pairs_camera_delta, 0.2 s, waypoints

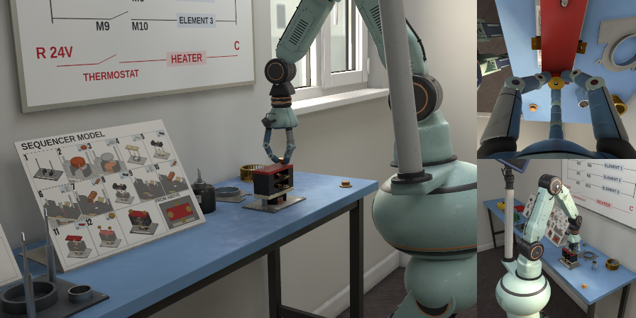R 129 -3 1669, 4 98 18, -46 -15 88, 21, tips 0 -18 146, 16 7 146, -17 9 146. Base. Camera 445, -4 -98 -19

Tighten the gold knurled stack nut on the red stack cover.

position x=+1 y=-1 z=+2 rotation rx=+1.2 ry=+28.9 rz=+5.6 grip=-15 thumb thumb_x=+0 thumb_y=+12 thumb_z=-6 index index_x=-19 index_y=-4 index_z=-9 middle middle_x=+15 middle_y=-10 middle_z=-8 | base forward=+0 left=+0 turn_left=+0.0
